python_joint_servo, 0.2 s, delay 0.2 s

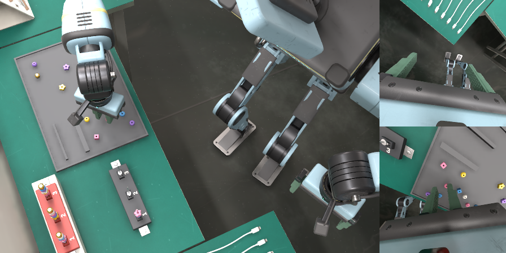R joints 138 48 -112 102 -81 78 -147, 527 -263 877, 1 0 -100, 31 -95 0, 21. L joints 7 132 40 114 128 -82 45, 426 284 1055, 0 0 -100, 0 -100 0, 110. Torso joints 348. Base. Camera 833 216 2099, -32 -22 -92, -64 76 4
right.servo_j([2.413, 0.833, -1.957, 1.775, -1.411, 1.366, -2.570])
right.gripper.move(0.021)
left.servo_j([0.123, 2.310, 0.705, 1.994, 2.237, -1.431, 0.788])
left.gripper.move(0.110)
torso.move(0.348)
base.move(0.000, 0.000, 0.000)

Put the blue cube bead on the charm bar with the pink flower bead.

right.servo_j([2.369, 0.994, -1.988, 1.868, -1.502, 1.334, -2.745])
left.servo_j([0.122, 2.310, 0.704, 1.993, 2.236, -1.431, 0.787])
